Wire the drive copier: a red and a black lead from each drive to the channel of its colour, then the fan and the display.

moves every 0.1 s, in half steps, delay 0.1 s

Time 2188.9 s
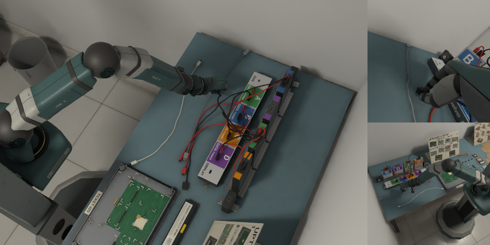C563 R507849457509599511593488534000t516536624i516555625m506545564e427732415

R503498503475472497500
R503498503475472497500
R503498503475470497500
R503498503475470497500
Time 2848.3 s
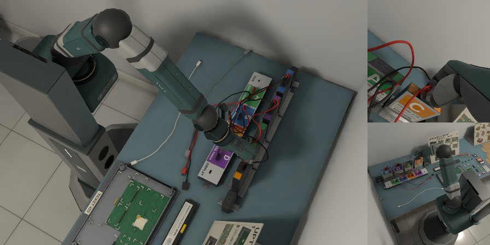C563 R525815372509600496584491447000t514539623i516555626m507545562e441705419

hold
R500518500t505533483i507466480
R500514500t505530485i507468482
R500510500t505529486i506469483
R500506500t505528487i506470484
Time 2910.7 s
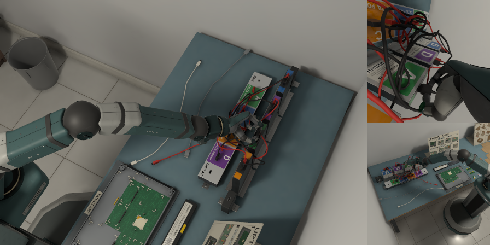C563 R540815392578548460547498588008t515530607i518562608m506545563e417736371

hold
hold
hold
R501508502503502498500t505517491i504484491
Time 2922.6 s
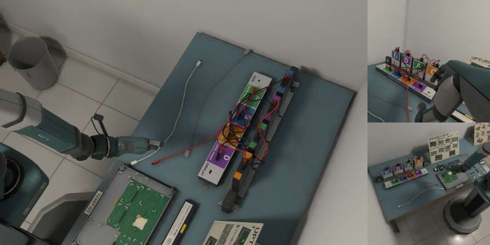C563 R451804386535582545593477470036t515512612i515582612m506544575e372688360

hold
R499500498501502502500
hold
hold
hold
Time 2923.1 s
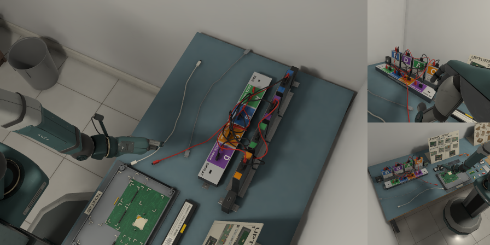C563 R451804386535582546593477469036t515512612i515582612m506544575e372688360

R500500500503502500500
hold
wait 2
Rt501498503i500503504
Rt502492509i499511510
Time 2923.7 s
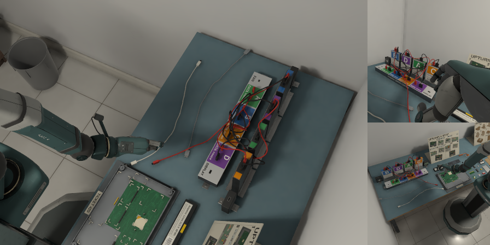C563 R451804386535581546592478468036t515511612i515583613m506544575e372688360

Rt503484511i500518511
Rt499480508i500518507
Rt499484504i501510503
Rt501491501i501505500
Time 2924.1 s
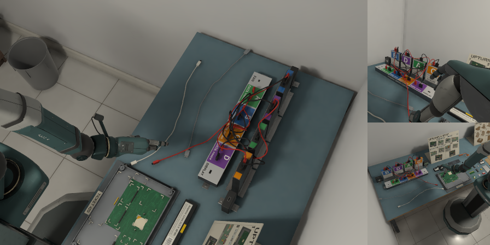C563 R451804386535581546592478468067t516491623i515604624m506544575e372688360

Rt499496500
hold
R500502500498498501500t498505501i500494501
R502510499488492507500t499514501i500488501
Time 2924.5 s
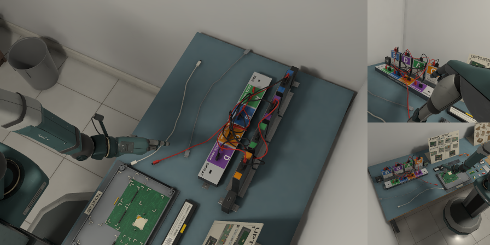C563 R451804386535582546592478469070t515488623i515604624m506544575e372688360

R503520498477486512500i500487501
R502524496472482516500t500512501i500487500
R502522496470482517500t500506499i500487500
R499520496472480516500t500503498i500487500
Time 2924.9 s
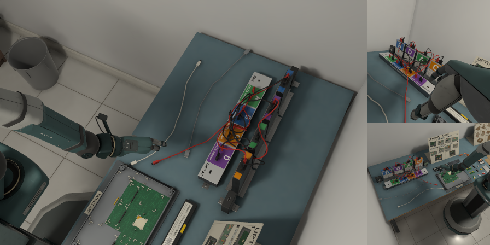C563 R451809384521592533597484484046t515504625i515586625m506544575e372688360

R497518492473480518500t500508499i500488500
R497516492473480518500t500511500i500488500
R494512492475478516500t500512500i500488500
R494510492476476518500t500511500i500495500
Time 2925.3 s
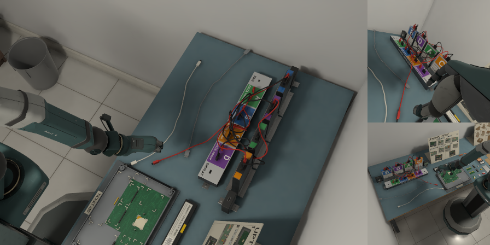C563 R449813382505599516600494501029t515513624i515571625m506544575e373688360

R493508490476476518500t500510500i500495500
R491506492478476517500t500510500
R490504490480476517500t500502499i500494499m500500499
R490500490479474518500t502518495i503479493m500500497
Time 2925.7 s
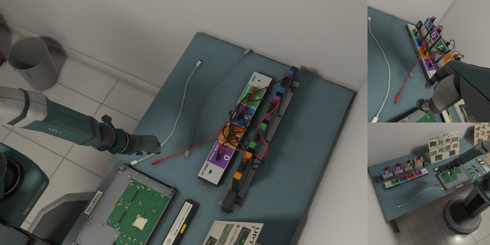C563 R447814380491600499598509519016t515524624i516566625m506544574e373688360

R487498490482474519500t500504499i500495499m499500500
R487496490482474519500t501519495i502485495m500500498
R487494490483472520500t499495503i498512504m500500502
R486490488484472519500
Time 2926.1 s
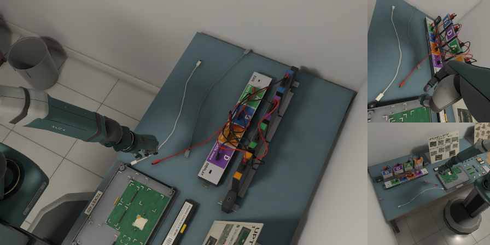C563 R444813377479596483590526536000t516537621i517553622m506544573e374688360

R486488488486474518500t499490503
R492492493491484512500
hold
R500500500
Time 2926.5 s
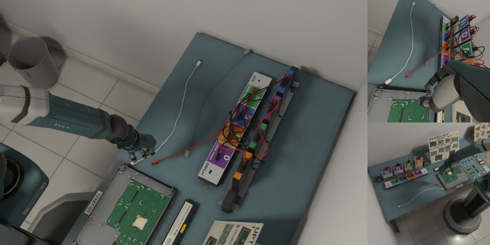C563 R442812375473593474582536545012t515527624i515566626m506544575e374689360

R500500500500500500500
hold
R500500500 B506500500
B515500500
B527500500
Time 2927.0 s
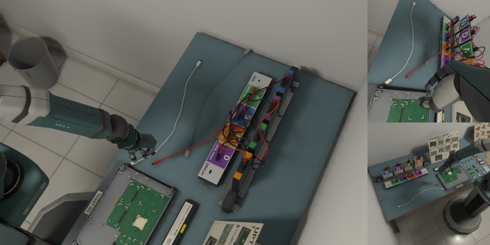C563 R442811376473593474582536545012t515527624i515566626m506544575e375689363

B537500500
B547500500
B555500499
B561500499
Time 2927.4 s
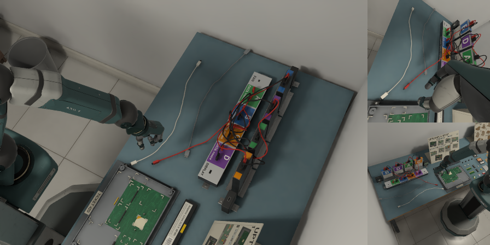C563 R450812391473593474582536545012t515527624i515566626m506544575e384689379

B565500499
B567500500
B568500500
B566500500
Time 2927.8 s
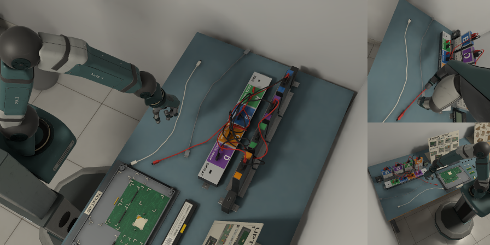C563 R463812416473593474582536544012t515527624i515566626m506544575e397689404

B563500499
B558500499
B551500500
B543500500
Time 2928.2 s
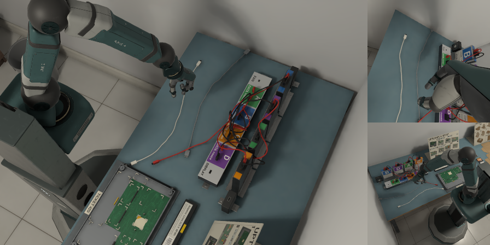C563 R475812439473593474582536544012t515527624i515566626m506544575e409689426

B533500500
B522500500
B510500500
hold
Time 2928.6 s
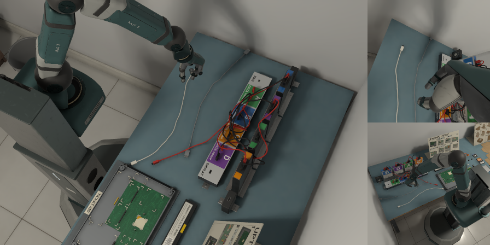C563 R481812450473593474582536544012t515527624i515566626m506544575e414689436

hold
hold
hold
R499514478494490509500
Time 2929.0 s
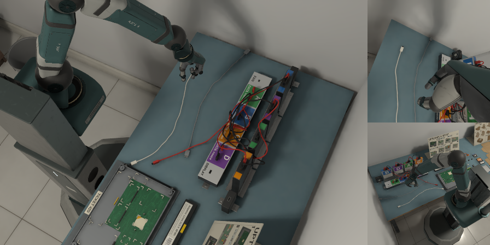C563 R481812450473593474582536544012t515527624i515566626m506544575e413689435

R496528455490480520500
R497536447488476524500
R494534446491476524500
R492530446492476526500
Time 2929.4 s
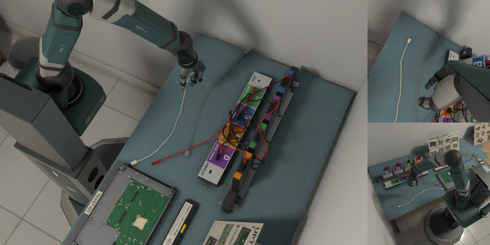C563 R480817441465586463570550552012t515527624i515566626m506544575e422693434

R490530447495474526500
R490530447498474527500
R487528450499476526500
R485528451502476526500
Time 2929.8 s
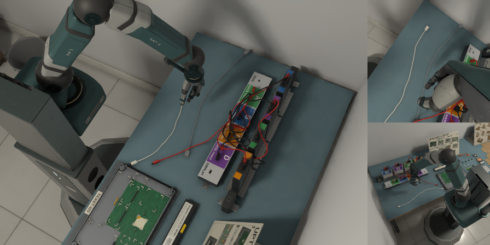C563 R478823429457577454548563561012t515527624i515566626m506544575e432699430

R485526454505476526500
R486526455507476525500
R484526457509476526500
R480524457511476524500
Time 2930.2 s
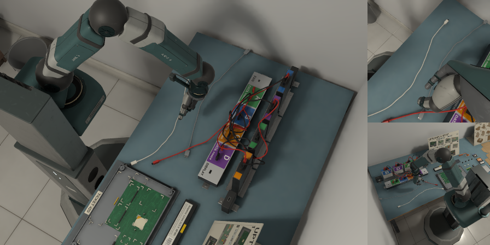C563 R474829418452571448523567570012t515527624i515566626m506544575e440706425

R480524460514476525500
R481524462515478523500
R481522462517480522500
R479522463520480523500
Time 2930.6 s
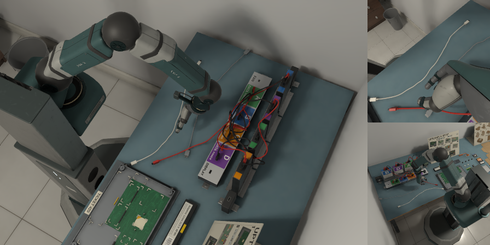C563 R470834409448567447499561579012t515527624i515566626m506544575e446714419

R478522464520480523500
R477522467521482521500
R479520469523482520500
R477520470525484519500
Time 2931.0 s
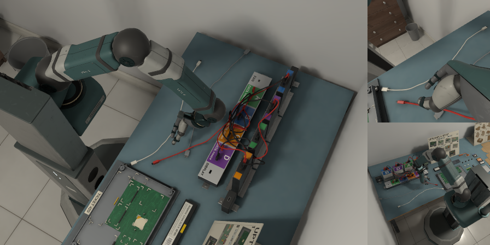C563 R465838401445567451478546586012t515527624i515566626m506544575e451723412

R477520470526484518500
R477520473528486517500
R475520474529486515500
R473518475529488515500
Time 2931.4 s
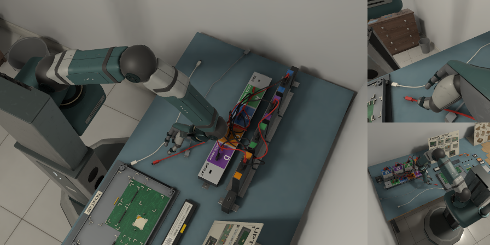C563 R459843395441569458464524590012t515527624i515566626m506544575e453731405

R476518478528490514500
R486512488519494508500
hold
hold
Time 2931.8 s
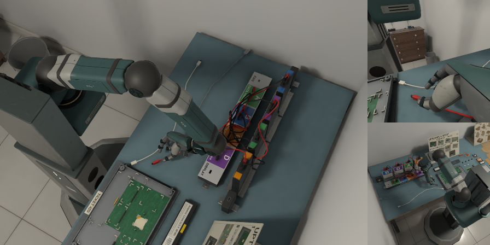C563 R455846391438571467457505590012t515527624i515566626m506544575e454737401

hold
R500500500
R494510495503500500500t500501500i500499500
R479528489510500503500
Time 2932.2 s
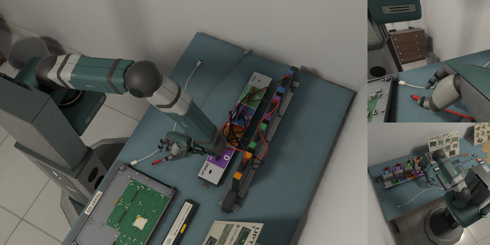C563 R455846391438571466457505590012t515527624i515566626m506544575e455737401

R473538485511502504500
R478536487507502502500
R484524492503502500500
R492510499
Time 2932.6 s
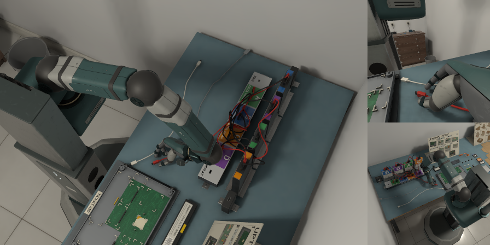C563 R450853388436572472459499591011t515528624i515565626m506544575e455743396

hold
R500502500
Rt499505500i500494500
hold
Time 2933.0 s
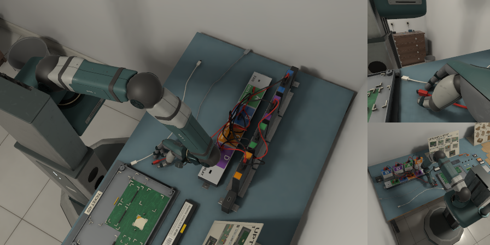C563 R450854388436572472459499591010t516528624i515564626m506544575e455743396

hold
Rt499505500i501493500
Rt499505500i501494500
Rt499505500i501493500
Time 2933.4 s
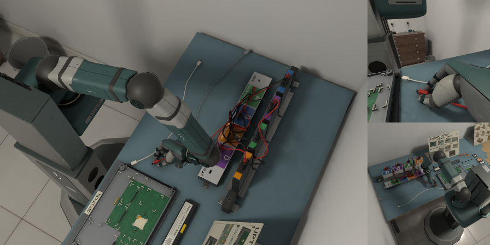C563 R450854388436572472459499591001t517534625i516557626m506544575e455743396

Rt498506500i500494499
Rt498503499i500496499
Rt498507497i501492497m500500498
Rt499512495i502488495m500500497
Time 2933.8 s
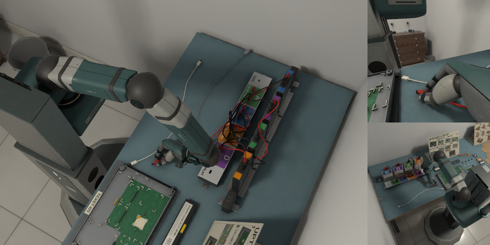C563 R450854388436572472459499591000t517535625i516554626m506544574e455743396

Rt499514495i502488495
Rm500500497
Rt499511497i502490497m500500497
Rt499512496i502488496m500500497
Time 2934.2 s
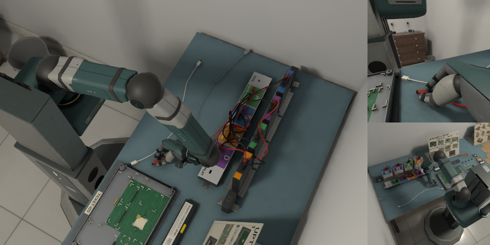C563 R450854388436572472459499591000t517536624i516554626m506544570e455744396

Rm500500497
Ri502487495m500500497
Rt499509498i501491497m500500497
Rt499507498i501492497m500500497
Rt499506499i501494498m500500497
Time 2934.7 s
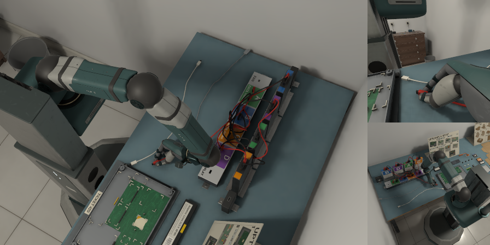C563 R450854388436572472459499591000t517536625i516554626m506544565e455743396

Rt499507498i501492497
Rt499506498i501493498m500501500
Rt499507498i501491497
Rt500509497i502490496m500501500
R503492500t499506498i501492497
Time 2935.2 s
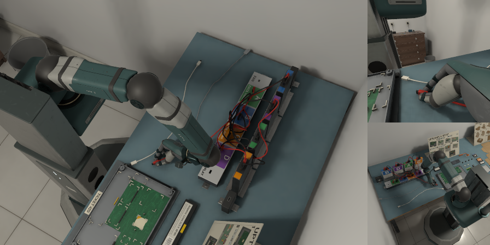C563 R450854388436572472459499591000t517536625i516554626m506545565e455743396

R509476506500498500500i501493498m500499500
R518456511498496501500i501494498
R531438514496494501500m500499501
R542424519496494501500
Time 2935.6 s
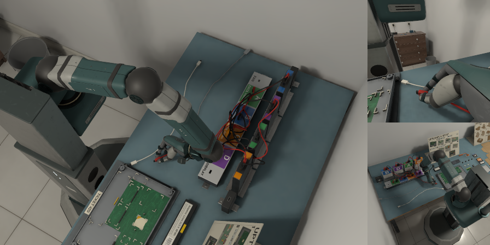C563 R454845390437571469456500590000t516535624i516554626m506544565e454738400

R547414522494492502500
R537428522495494504500i501493498
R518464511t501508498i502491497
R504492502t501509498i502490497m500500499
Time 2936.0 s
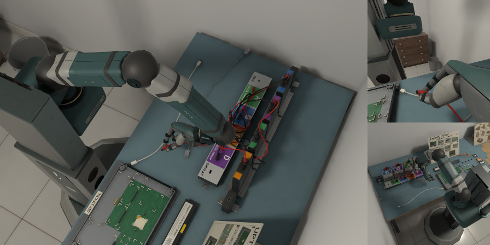C563 R461831394437569464452502588000t516536624i516554626m506544565e453731406

R499500498500500500500t501506499i501493498
hold
R500500500m500500501
hold
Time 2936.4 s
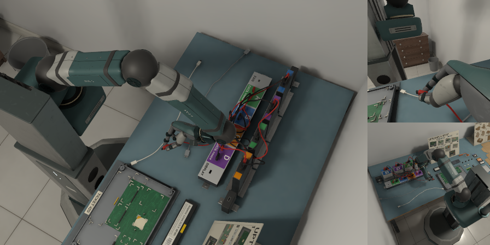C563 R461831394437569464452502588000t516535625i516554626m506544565e453731406

R502500499499500498500
R503500498488508494500
R505498494476516488500
R507498492473520485500
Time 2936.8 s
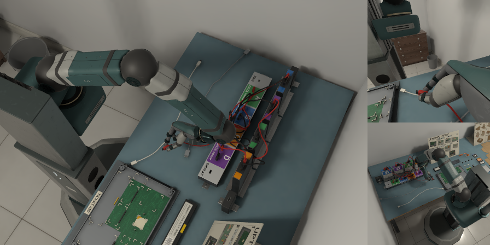C563 R462831393438568462458512590000t516535625i516554626m506544566e452728406

R507498492472520483500
R507498492473522485500
R508496491475522484500
R508496491475524484500
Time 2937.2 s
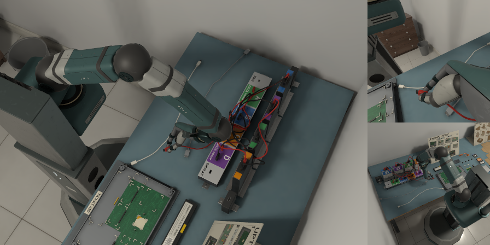C563 R464831391440568458475534591000t516535625i516554626m506544566e449722406

R508498491475524484500
R508498491477526483500
R508496491477526483500
R508496491479526483500
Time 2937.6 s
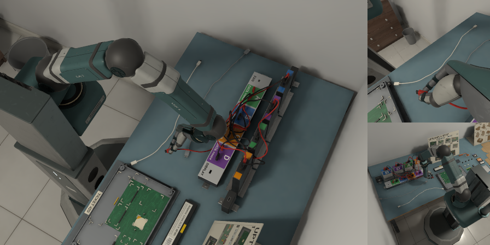C563 R465830390440567457497552586000t516535625i516554626m506544566e445716406

R508496491479526483500
R508498491481528482500
R508498491481528482500
R507496490484528482500
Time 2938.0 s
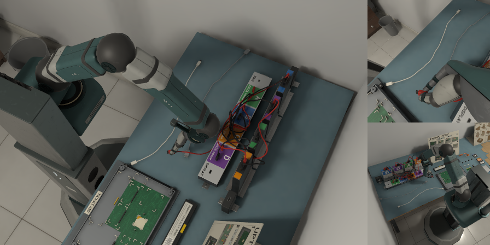C563 R467830388440569460521562575000t516535625i516554626m506544566e440711406

R509496488484528482500
R509496488484530482500
R508496491485530481500
R507496492485530481500
